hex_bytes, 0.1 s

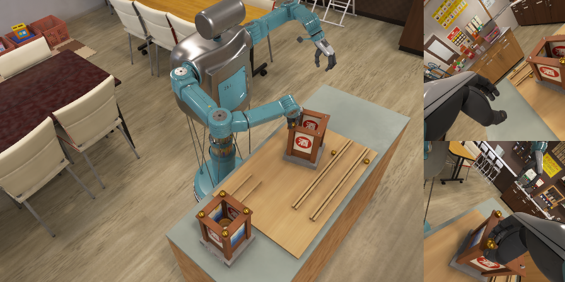R 272 1046 1061, 0 100 0, 60 0 80, 24, tips 15 28 124, 24 67 125, 6 67 126. L 459 947 1349, 0 100 -1, -73 0 68, 35, tips 15 -22 124, 24 -72 125, 6 -71 125. Base. Camera 2101, -7 73 68, 100 10 0

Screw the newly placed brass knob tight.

7FE8048017FD7FB8B7CC58018307F58008008008007FE7EF800800800800800800A3D800800800800800800800800800800800800
